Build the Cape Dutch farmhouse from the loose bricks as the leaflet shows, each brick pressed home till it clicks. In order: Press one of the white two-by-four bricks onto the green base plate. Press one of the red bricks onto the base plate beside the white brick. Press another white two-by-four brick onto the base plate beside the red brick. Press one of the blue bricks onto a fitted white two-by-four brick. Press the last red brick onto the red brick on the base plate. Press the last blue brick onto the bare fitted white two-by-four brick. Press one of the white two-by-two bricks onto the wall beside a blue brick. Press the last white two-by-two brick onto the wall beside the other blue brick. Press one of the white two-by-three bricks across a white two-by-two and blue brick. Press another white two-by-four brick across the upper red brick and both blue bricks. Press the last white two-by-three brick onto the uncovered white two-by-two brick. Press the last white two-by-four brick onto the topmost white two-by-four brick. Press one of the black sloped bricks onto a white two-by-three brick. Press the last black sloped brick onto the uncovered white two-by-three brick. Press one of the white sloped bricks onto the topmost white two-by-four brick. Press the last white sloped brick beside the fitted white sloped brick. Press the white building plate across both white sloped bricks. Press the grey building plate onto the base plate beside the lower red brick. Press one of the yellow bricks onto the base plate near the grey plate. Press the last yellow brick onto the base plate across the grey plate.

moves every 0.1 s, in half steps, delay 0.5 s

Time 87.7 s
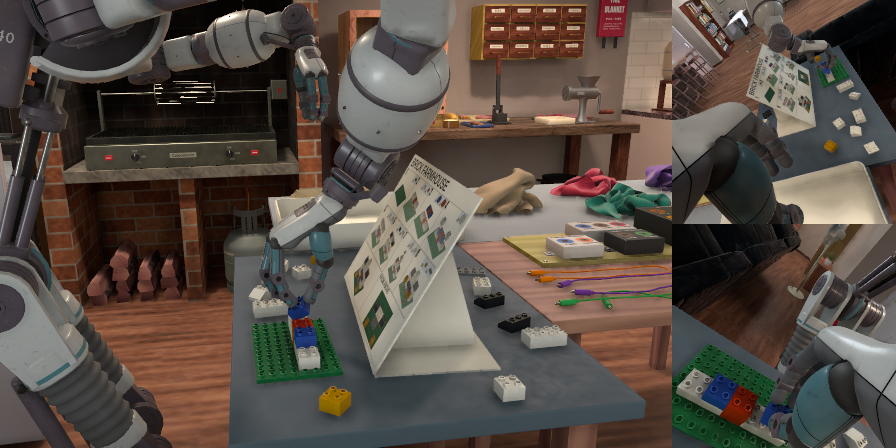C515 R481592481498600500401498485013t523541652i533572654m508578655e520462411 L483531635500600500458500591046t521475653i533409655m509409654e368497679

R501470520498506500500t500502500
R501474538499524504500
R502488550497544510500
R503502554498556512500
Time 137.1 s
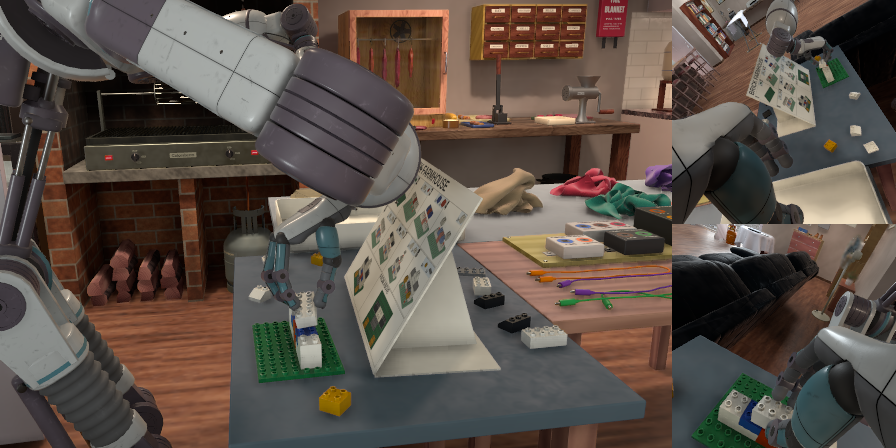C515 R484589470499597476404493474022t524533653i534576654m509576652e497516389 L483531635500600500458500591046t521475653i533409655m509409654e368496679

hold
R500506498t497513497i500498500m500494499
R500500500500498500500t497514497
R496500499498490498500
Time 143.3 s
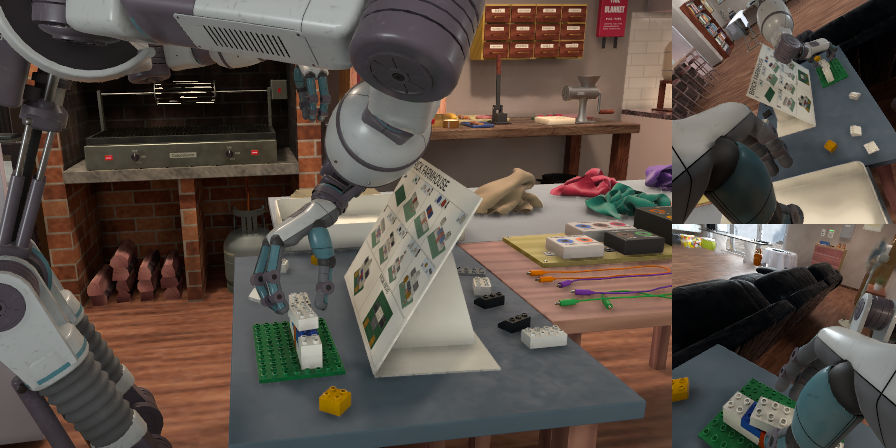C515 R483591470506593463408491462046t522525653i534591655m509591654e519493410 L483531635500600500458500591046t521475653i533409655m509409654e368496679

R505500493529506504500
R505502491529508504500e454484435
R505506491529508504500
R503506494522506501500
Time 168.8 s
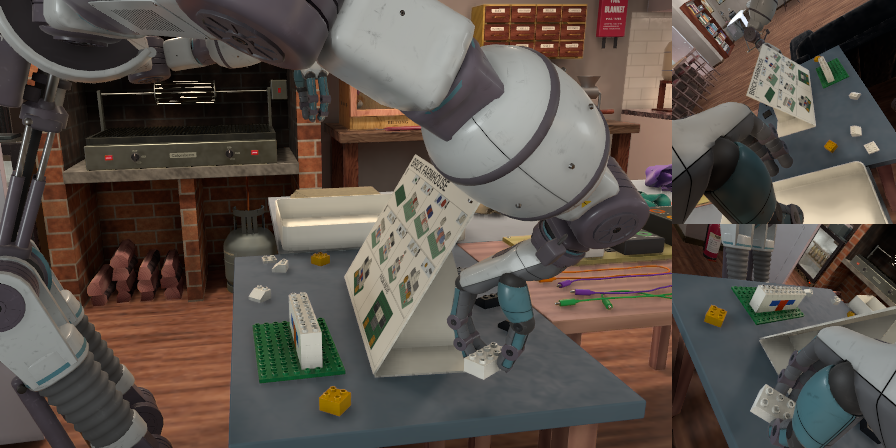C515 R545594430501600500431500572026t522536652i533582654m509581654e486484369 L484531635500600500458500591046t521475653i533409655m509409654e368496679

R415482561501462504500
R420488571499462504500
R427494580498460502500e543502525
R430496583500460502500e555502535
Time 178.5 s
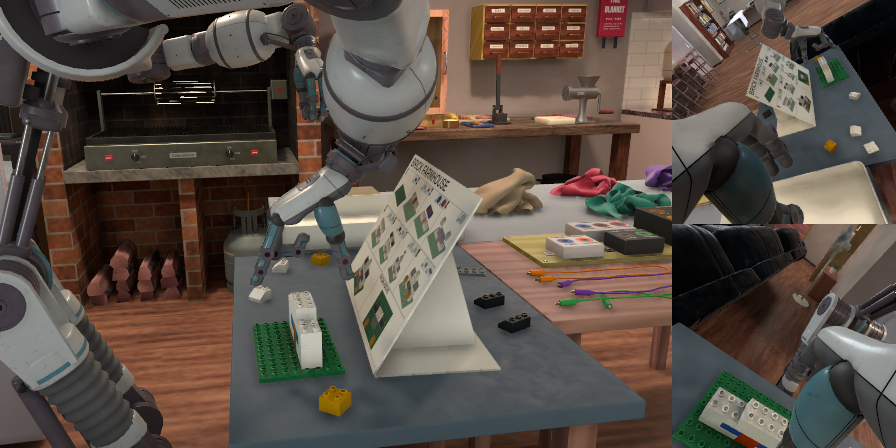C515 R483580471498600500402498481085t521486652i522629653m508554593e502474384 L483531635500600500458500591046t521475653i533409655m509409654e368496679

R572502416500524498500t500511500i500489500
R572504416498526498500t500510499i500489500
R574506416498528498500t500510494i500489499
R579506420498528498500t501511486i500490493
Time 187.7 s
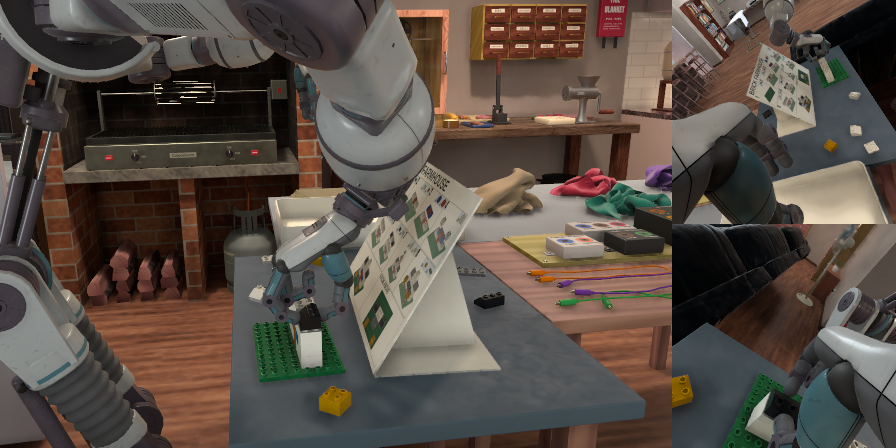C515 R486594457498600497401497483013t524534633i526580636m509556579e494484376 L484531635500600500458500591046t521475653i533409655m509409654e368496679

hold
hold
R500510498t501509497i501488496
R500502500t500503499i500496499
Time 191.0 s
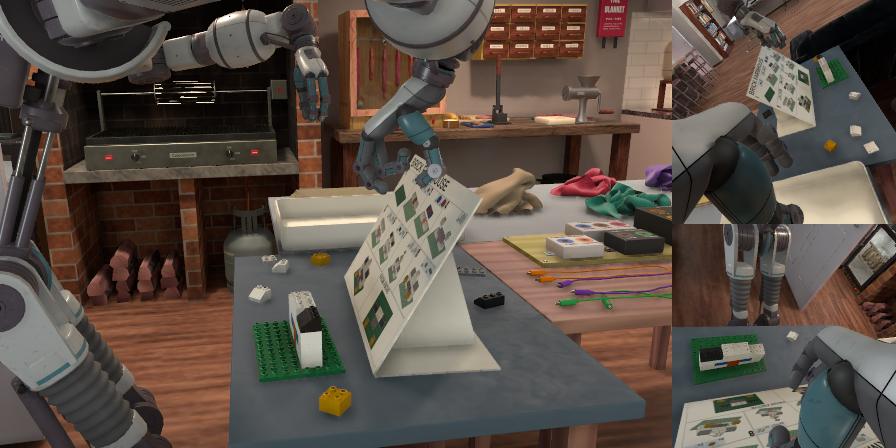C515 R526547479518597486419523554032t524522636i524594639m509554593e495471377 L483531635500600500458500591046t521475653i533409655m509409654e368496679

R551496524
R528500513
hold
hold
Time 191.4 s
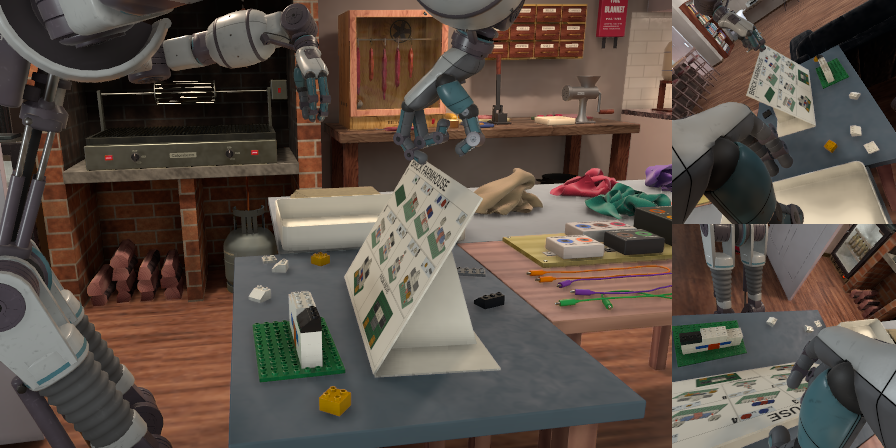C515 R543537488518597485422524558032t524522636i524594639m509554593e505465388 L484531635500600500458500591046t521475653i533409655m509409654e368496679

hold
R500500500e500492502
Re501476506
Re499468504
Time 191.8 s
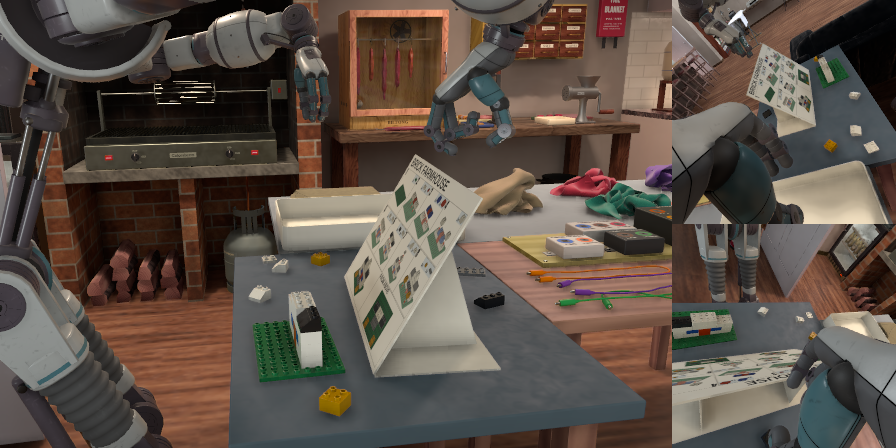C515 R554536493518597485422524558032t524522636i524594639m509554593e511465396 L484531635500600500458500591046t521475653i533409655m509409654e368496679

Re499460508
Re497458506
Re497458508
Re500458514
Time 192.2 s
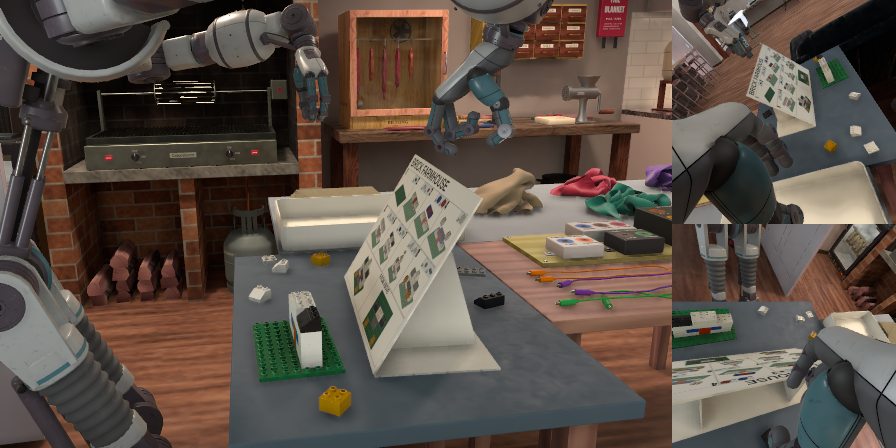C515 R554536493519597485422524558032t524522636i524594639m509554593e511464396 L483531635500600500458500591046t521475653i533409655m509409654e368496679

Re498454512
R502500500e498454514
Re498454516
Re496452519 Le498492500
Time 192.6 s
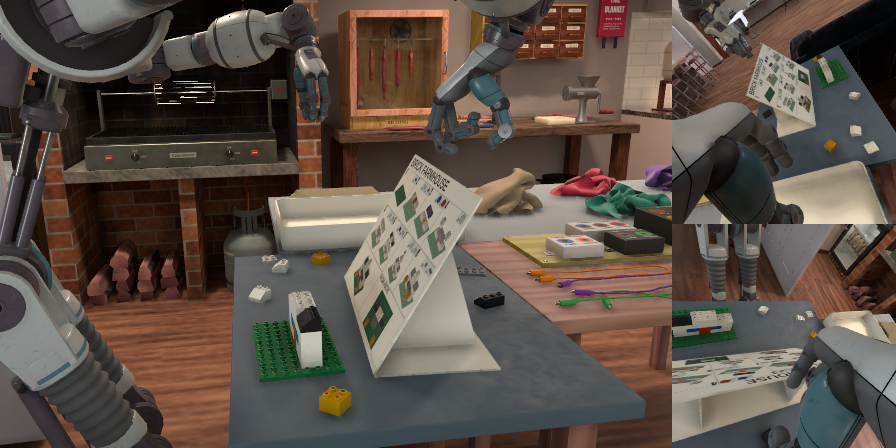C515 R554536493519597485422524558032t524522636i524594639m509554593e511457397 L483531635500600500458500591046t521475653i533409655m509409654e368496679

Re498464516
hold
hold
hold
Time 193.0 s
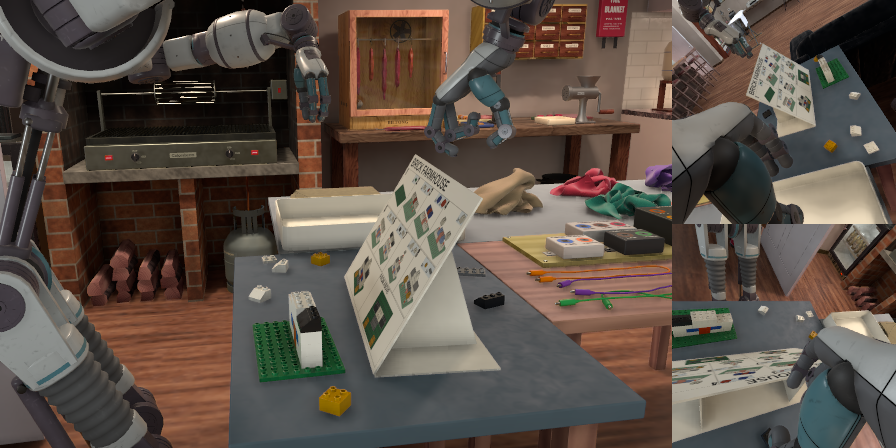C515 R554536493519597485422524558032t524522636i524594639m509554593e510448400 L483531635500600500458500591046t521475653i533409655m509409654e368496679

hold
hold
R517502510500502502500e509512507
R535510518502506504500e522532515
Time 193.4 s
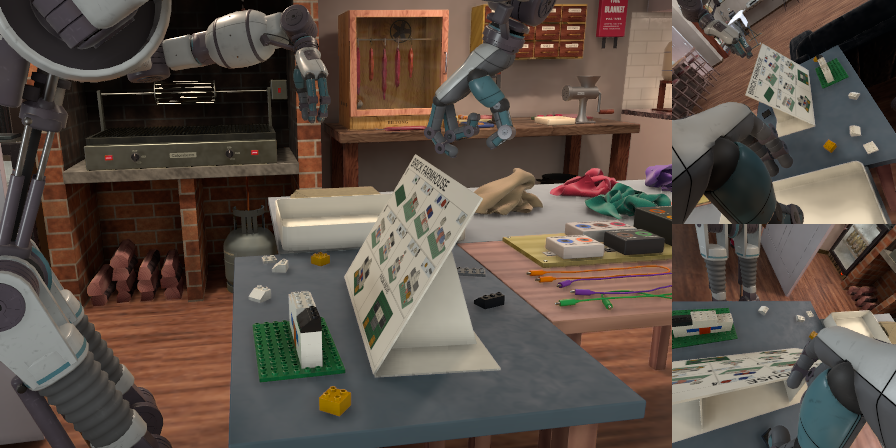C515 R554536493519597485422524558032t524522636i524594639m509554593e510441403 L483531635500600500458500591046t521475653i533409655m509409654e368496679

R548536528505514505500e530564516 Le498502500
R551562534509522507500e532582516
R545586537511526509500e531582520
R537598536511528509500e527570525
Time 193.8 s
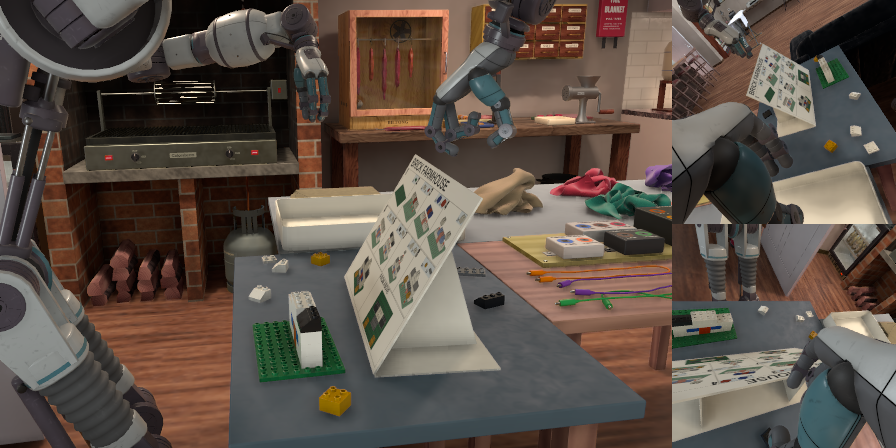C515 R554536493519597485422524558032t524522636i524594639m509554593e510441403 L483531635500600500458500591046t521475653i533409655m509409654e368495679

R529604535513530508500e524556527
R522608533515530508500e519558522
R518608534515530506500e514562516
R514612530515528504500
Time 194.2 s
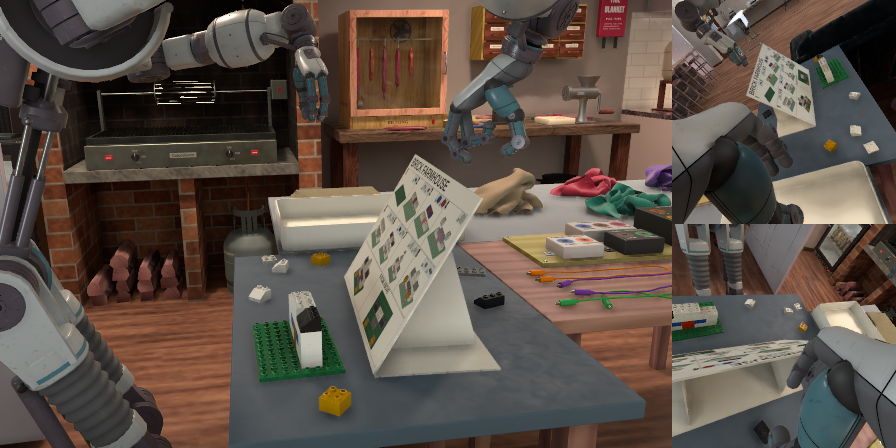C515 R562542498513598486427519566032t524522636i524594639m509554593e515452407 L483531635500600500458500591046t521475653i533409655m509409654e368496679

R507614523510520503500e505582507
R498612518506512501500e506580513
R496604515e506566519
R495594511e507552523
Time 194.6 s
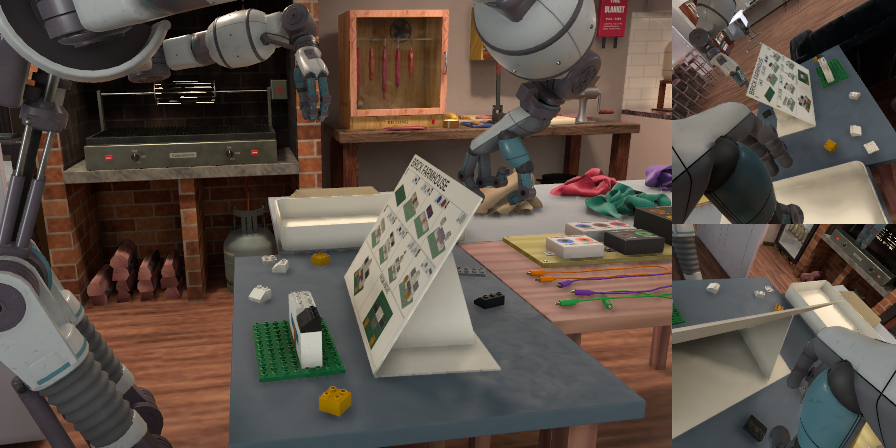C515 R569563506504600492441508581032t524522636i524594639m509554593e521465412 L483531635500600500458500591046t521475653i533409655m509409654e368496679

R497576504502500498500e504540518
R500554500e502530512
R500530498e501518506
Re498504500
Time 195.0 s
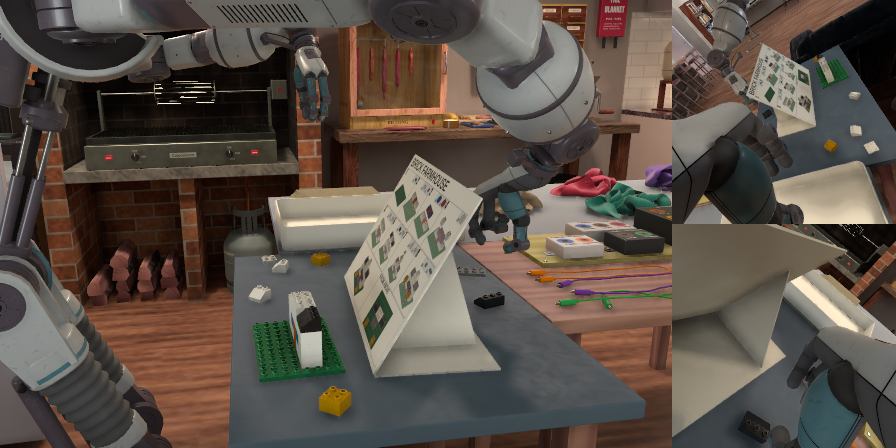C515 R570583511499600498453501588032t524522636i524594639m509554593e523480416 L484531635500600500458500591046t521475653i533409655m509409654e368496679

hold
hold
hold
hold
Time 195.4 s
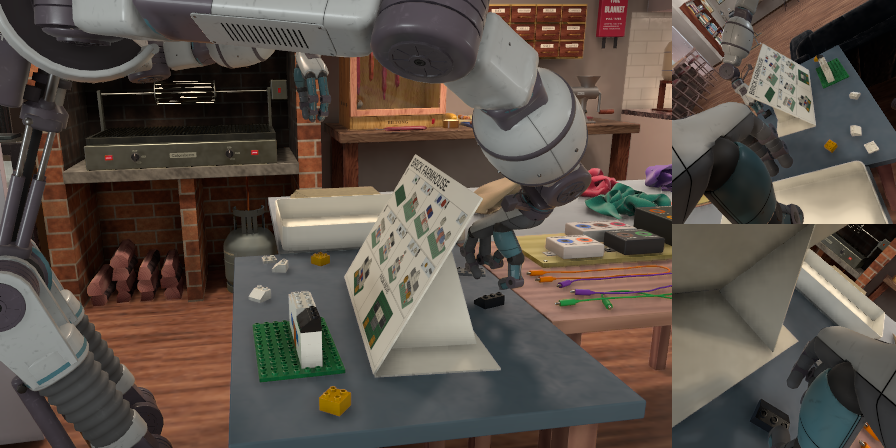C515 R570602512500600499454500589032t524522636i524594639m509554593e524490420 L483531635500600500458500591046t521475653i533409655m509409654e368496679

hold
R498520500t500503497i500497496
R498538498502502500500t501507497i501493496
R498542498t500510497i501491497
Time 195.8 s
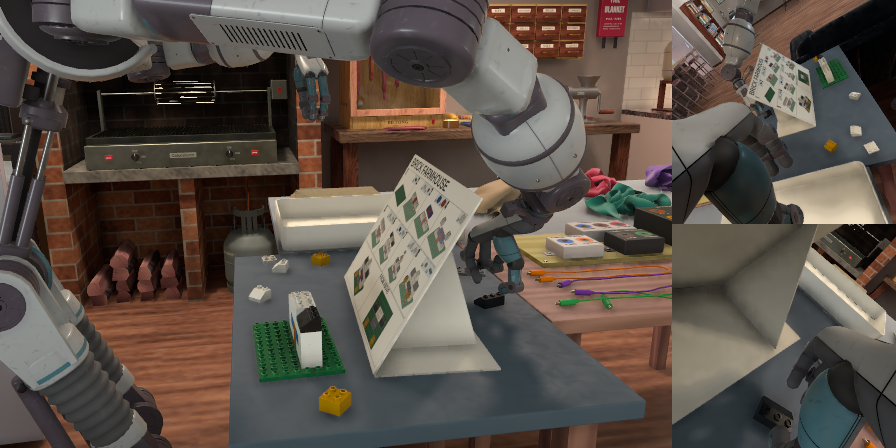C515 R570603512500600500454500589032t524522636i524594639m509554593e524490421 L483531635500600500458500591046t521475653i533409655m509409654e368495679

R502526500t500510499i501490500
R500512502i501489500
Rt500505500i501490500
Rt500503500i500498500
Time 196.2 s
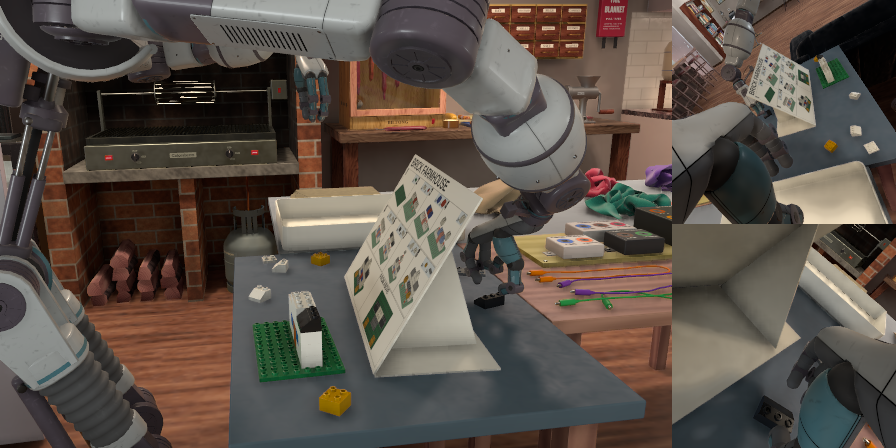C515 R570604512500600500454501589031t524522636i524594638m509554593e524491421 L483531635500600500458500591046t521475653i533409655m509409654e368495679

Rt501498499i501498498m500500499
Rm500500497
Rt501502498i501494498m500500496
Rt500503499i500496500
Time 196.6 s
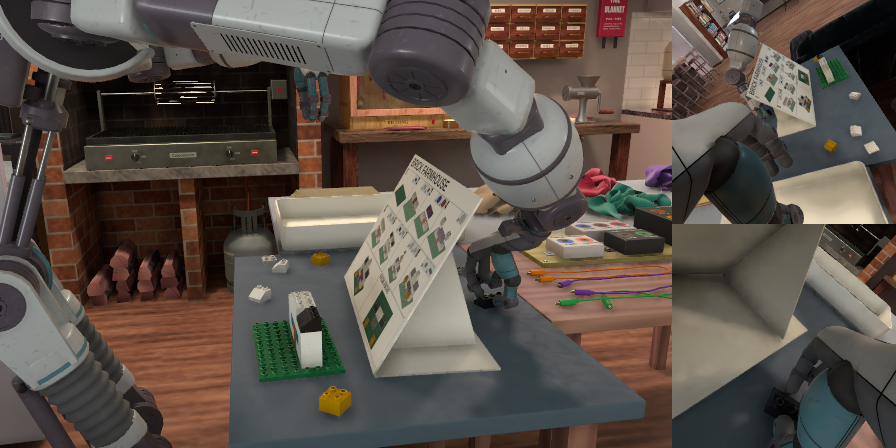C515 R570611512500600500455500589014t524533633i526582635m509554593e524495422 L484531635500600500458500591046t521475653i533409655m509409654e368496679

Rm500500498
R500500500
R500484500e504482499
R500460500
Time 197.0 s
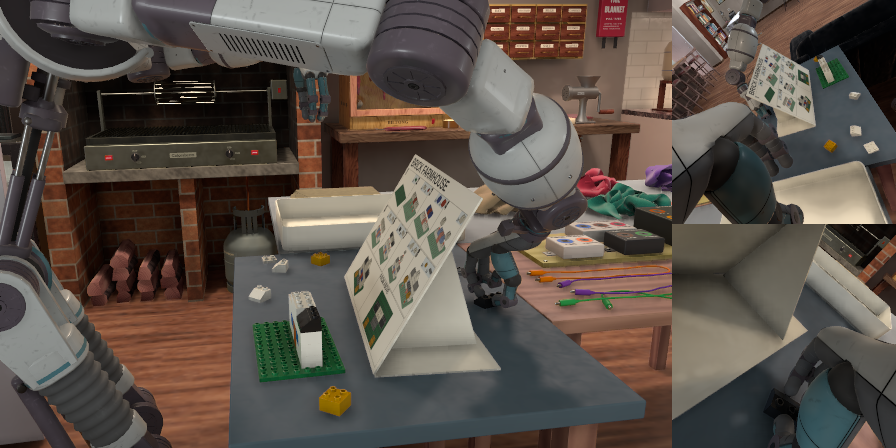C515 R569611512500600500455500589014t524532633i526579634m509554592e524495422 L483531635500600500458500591046t521475653i533409655m509409654e368496679

R500428500t500502500i501496499
R500408500t500503500i501496499m500500499e495448474
R500398500t500500501i500500501m500500505e495442476
R500430500t500503501
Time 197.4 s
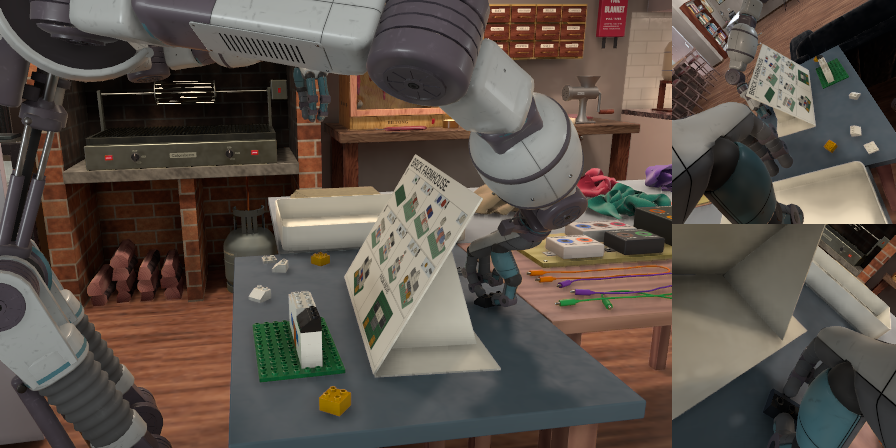C515 R570610512500600500455500589012t525534633i526578635m509554589e524495422 L483531635500600500458500591046t521475653i533409655m509409654e368496679

Rt499504501
hold
Rt500503499i500496499m500500499
Rt501500500i499500500m500500499
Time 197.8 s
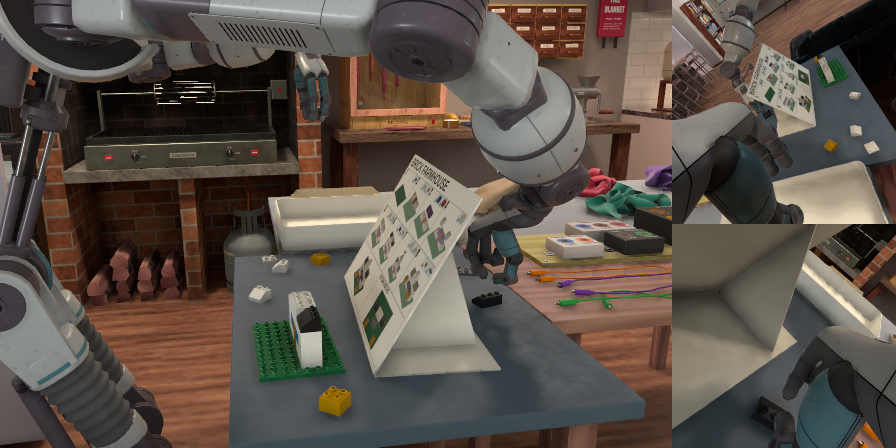C515 R570598512501600500455500589007t524536632i527573634m509554588e523487418 L484531635500600500458500591046t521475653i533409655m509409654e368496679

Rt501501500i500501500m499500500
Rt500501500m500500501
Ri500501500e503488506
Re508472515
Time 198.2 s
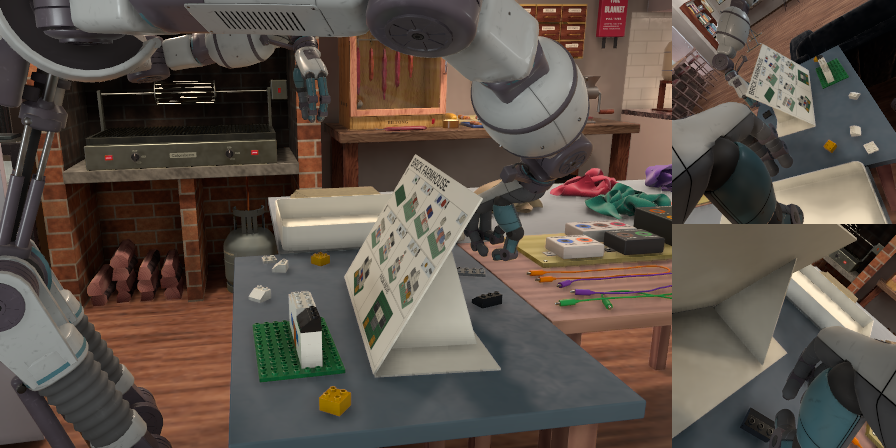C515 R569589512501600500455500589005t524539633i527575635m509554593e523482415 L483531635500600500458500591046t521475653i533409655m509409654e368496679

Re511460523
Re511458525
R500498500e509458525
Re509460527
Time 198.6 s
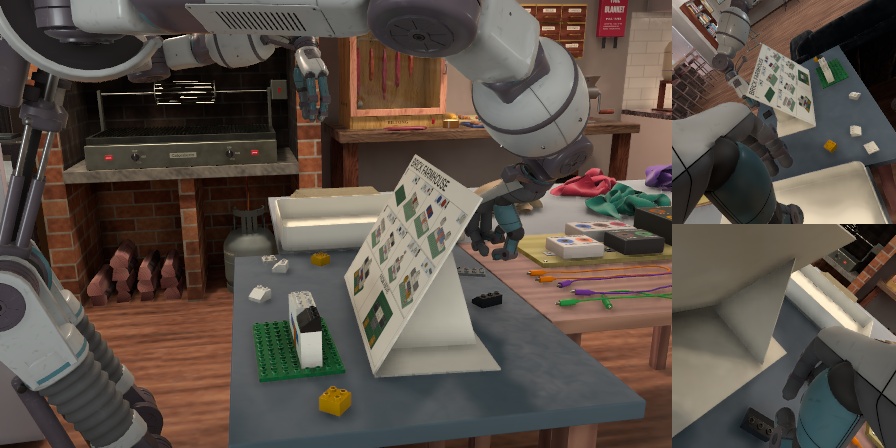C515 R569589512500600500455500589003t525541633i527575635m508554593e523482416 L483531635500600500458500591046t521475653i533409655m509409654e368496679

Re507462527
hold
hold
hold
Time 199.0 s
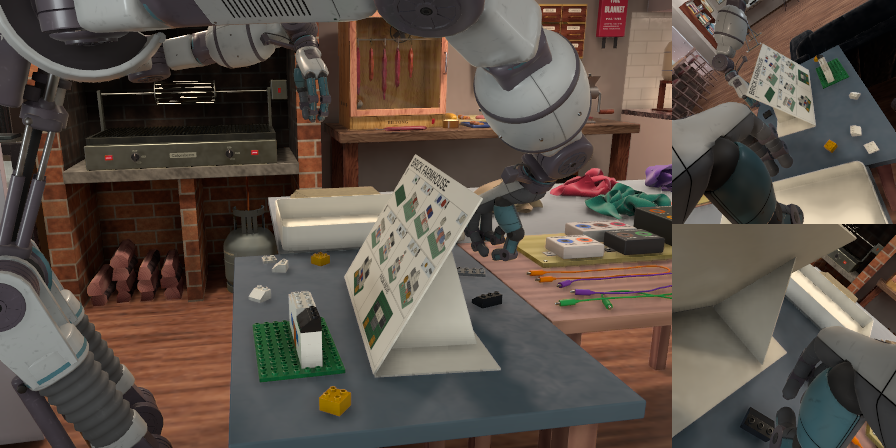C515 R570589512500600501455500589003t524542633i527575635m509554593e524475419 L484531635500600500458500591046t521475653i533409655m509409654e368496679

hold
hold
R500516502t500498500i500502500
R499534504t500495500i499505500e502538498
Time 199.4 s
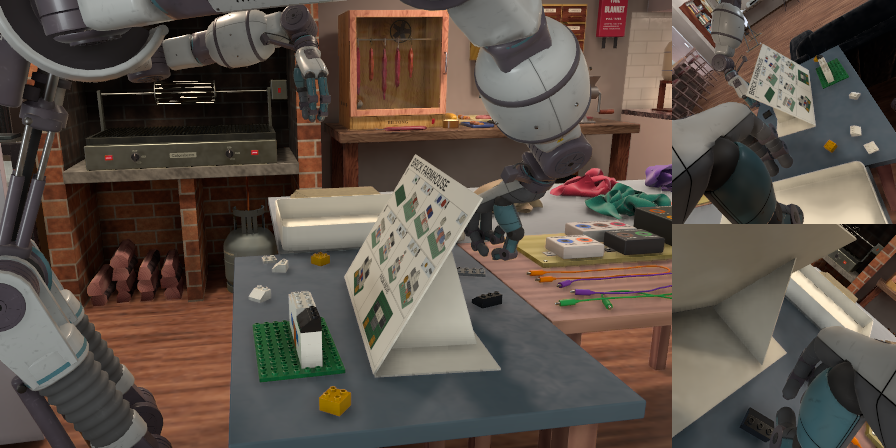C515 R570589512500600501455500589003t524542633i527575635m509554593e526468424 L483531635500600500458500591046t521475653i533409655m509409654e368495679

R497552504t500491501i499508500e499558492
R496558502t500489501i499510500e497568490
R496550502t500489501i499511500e495560493
R496540501t500490502i498511502e495550493
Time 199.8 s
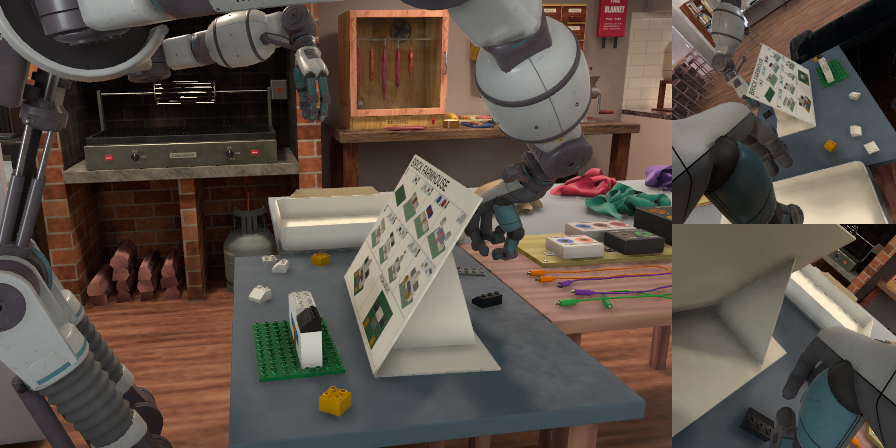C515 R570589512500600501455500589003t524542633i527575635m509554593e526468424 L484531635500600500458500591046t521475653i533409655m509409654e368496679

R498522502t499492503i498508503e497528494
R500510500t500495502e500512498
Rt500497501e500500498
hold
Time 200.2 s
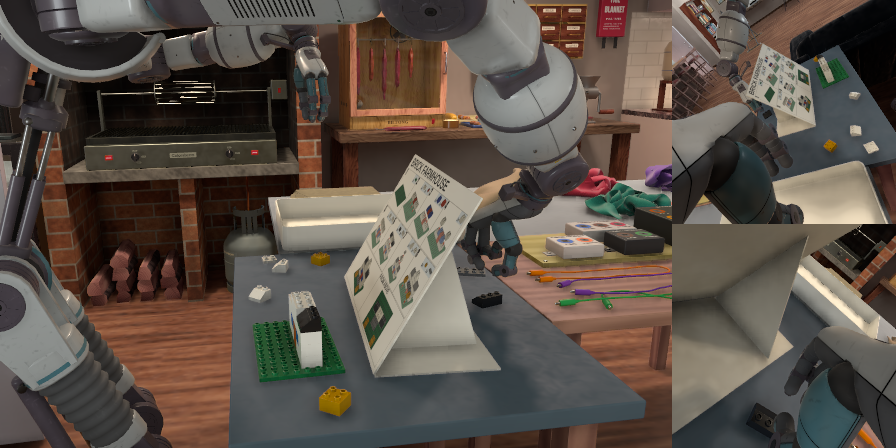C515 R569598513500600500455500589014t524534634i526583635m509554593e526479424 L483531635500600500458500591046t521475653i533409655m509409654e368496679

hold
hold
hold
hold
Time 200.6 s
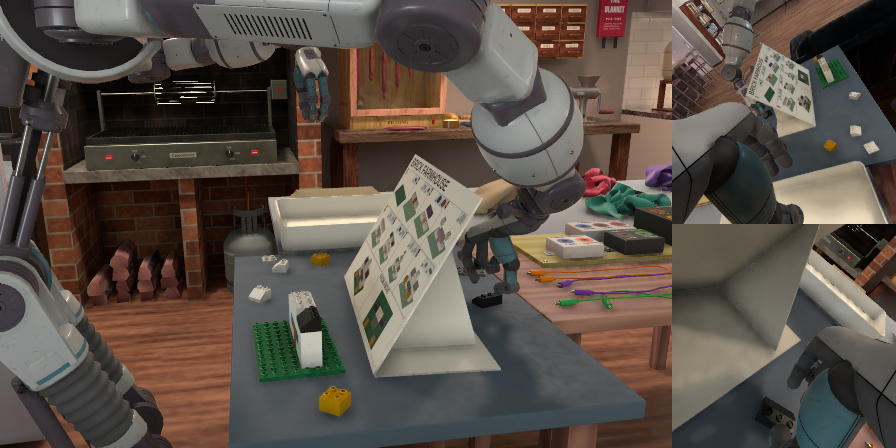C515 R569604513500600500455500589031t523523636i524594638m509554593e525486423 L483531635500600500458500591046t521475653i533409655m509409654e368496679

R498514500498502500500t500504497i501497497e498518498
R498530500t500505497i501495497e496536499
R498536498e494540499
R502528500i500498500m500500499e496532501
R502518500t500498500i500499500m499500500e496524499
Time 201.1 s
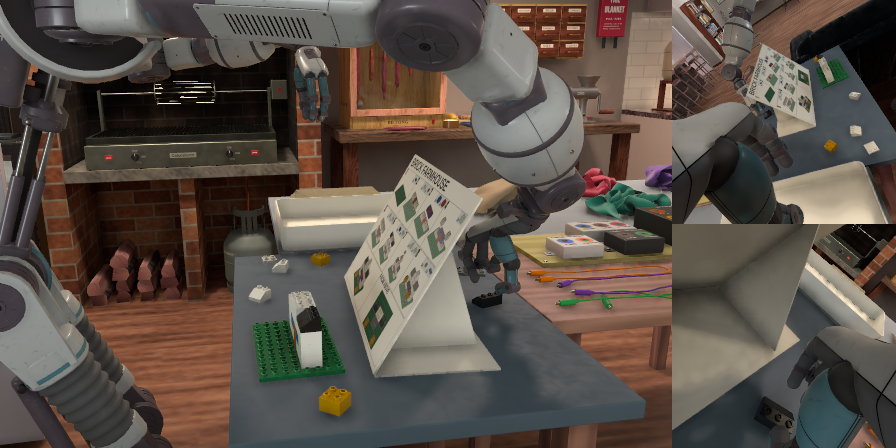C515 R569603513500600500455500589032t524522636i524594638m509554593e525485423 L483531635500600500458500591046t521475653i533409655m509409654e368496679

R498514500t500501500e496520497
hold
hold
Rm501500500
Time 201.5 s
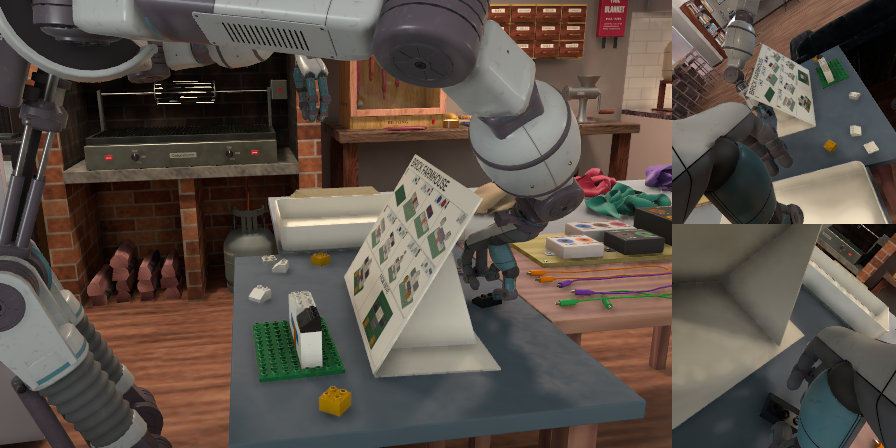C515 R568608513500600499456501590026t524526634i525590635m509554593e525491422 L483531635500600500458500591046t521475653i533409655m509409654e368496679

hold
Rt500501500i500498500
Rt501505500i501494500
Rt500508500i501491500
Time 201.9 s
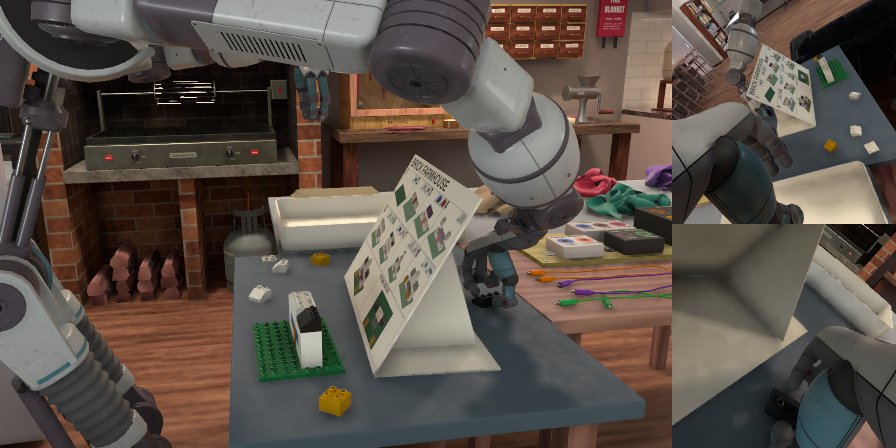C515 R569611513500600499456501590025t524527634i525589636m508554593e524495422 L483531635500600500458500591046t521475653i533409655m509409654e368495679

Rt500511500i501490500
Ri501495500
Rt500498499i500499499
Ri501496497m500500498
Rt501498498i501495497m500500496
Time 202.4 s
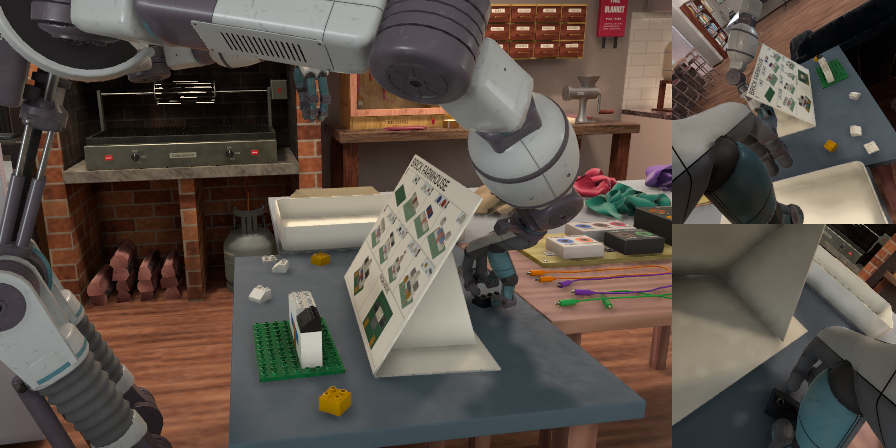C515 R569611513500600499456501590020t524530634i525586636m509554593e524495422 L483531635500600500458500591046t521475653i533409655m509409654e368496679

Rt501501499i501495499
Ri500498500m500500497
Rt500502500i500498501
R502502498t500502499
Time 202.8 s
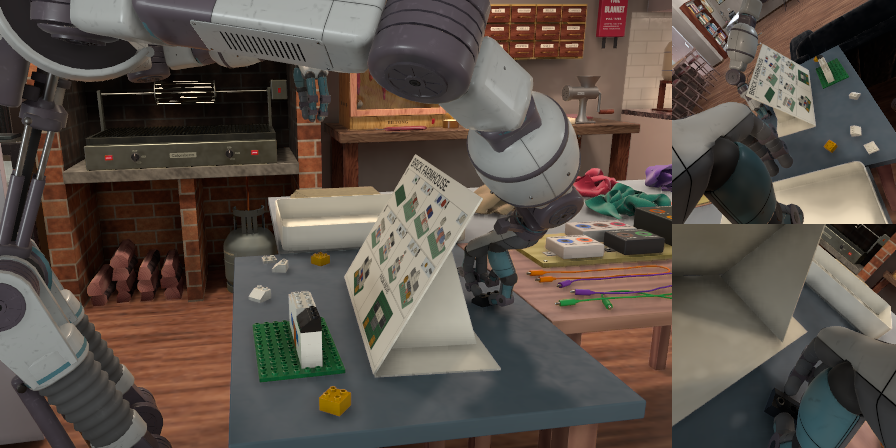C515 R569610513500600500456500590013t524534634i526581636m509554593e524494422 L483531635500600500458500591046t521475653i533409655m509409654e368495679

Ri500497500
hold
hold
R500500500
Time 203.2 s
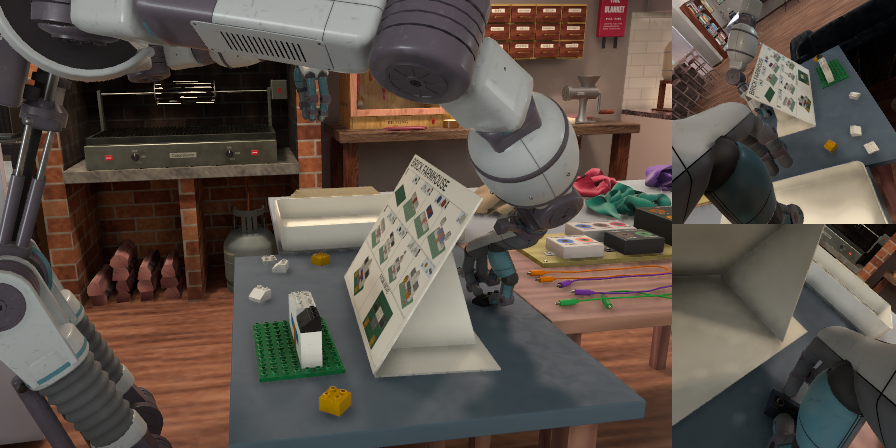C515 R569610513500600500456500590012t525534633i526578634m509554589e524495422 L483531635500600500458500591046t521475653i533409655m509409654e368496679

hold
hold
Rt500502500i501496499
R500500500
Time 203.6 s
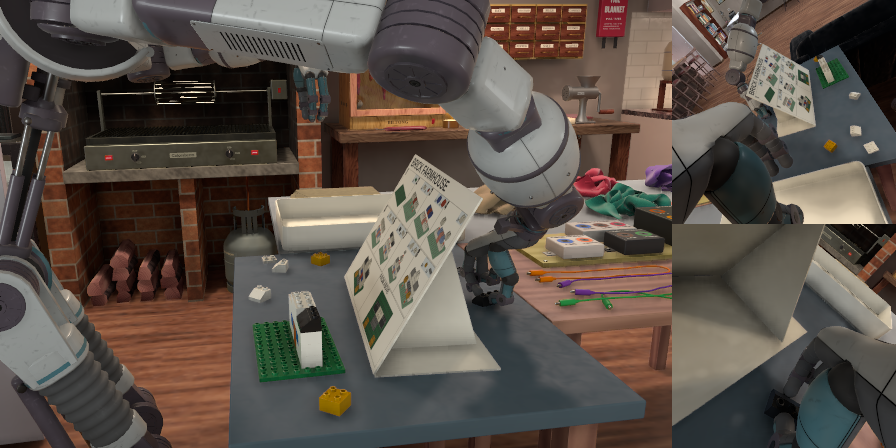C515 R569610513500600500456500590011t525534632i526578635m509554588e524495422 L483531635500600500458500591046t521475653i533409655m509409654e368496679

hold
hold
hold
hold
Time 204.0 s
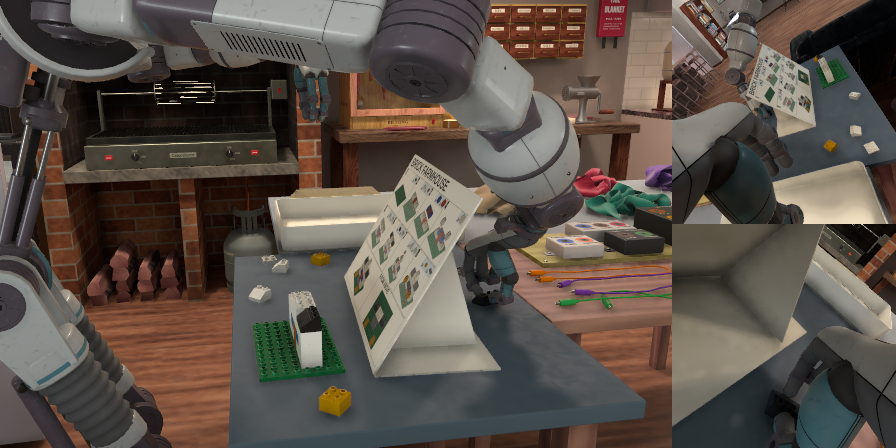C515 R569610513500600500456500590011t525535632i526578635m509554588e524494422 L483531635500600500458500591046t521475653i533409655m509409654e368496679

Ri500499500
Rt499500500i500499500
Rt500499500i500501500
hold
Rt500498500i500502500
Ri500502500
Rt500494500i499506500
Rt500492501i498510500m500500502
